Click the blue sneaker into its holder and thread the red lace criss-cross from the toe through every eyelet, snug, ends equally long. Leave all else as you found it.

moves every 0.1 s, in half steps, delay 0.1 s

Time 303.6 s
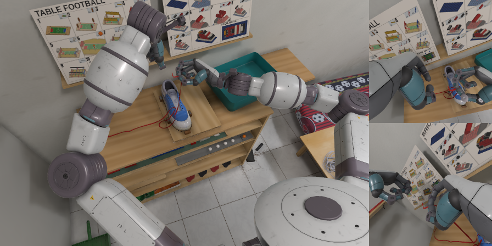C557 R491674416407515466464491593000t525550633i531563635m509556579e661684389 L474653412519598492550483415003t524458633i527425635m509445592e428651306

R533532484501508475500e529472489
R526526486499504480500e522478491
R518516492500502487500
hold
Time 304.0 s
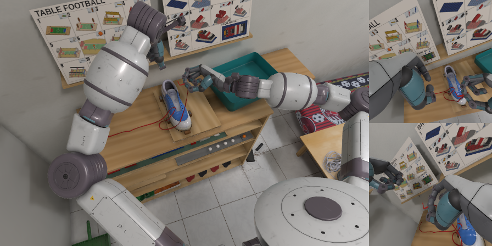C557 R498681413409532472469496595000t525550633i531563635m509556579e667679387 L474653412519598492550483415003t524458633i527425635m509445592e428652306

hold
hold
R500500500
hold
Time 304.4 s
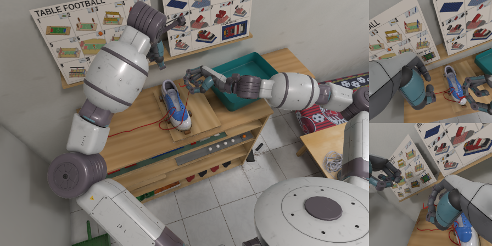C557 R499682413410534472469497595000t525550633i531563635m509556579e668678387 L474653412519598492550483415003t524458633i527425635m509445592e428651306

hold
hold
R502500501
hold
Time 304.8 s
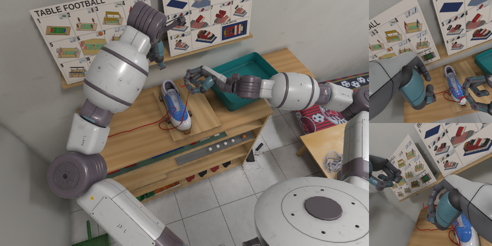C557 R499682413410534472469497595000t525550633i531563635m509556579e668678387 L474653412519598492550483415003t524458633i527425635m509445592e428651306

hold
hold
hold
hold
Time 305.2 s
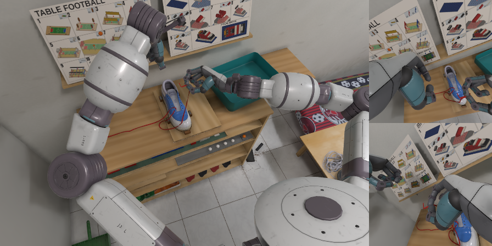C557 R499682413410534472469497595000t525550633i531563635m509556579e668678387 L474653412519598492550483415003t524458633i527425635m509445592e428651306

Lt512495503i499492504m500499503
Lt540477500i497464513m498492533
Lt556457487i503424503m496443562
Lt547441470i508417486m497379537
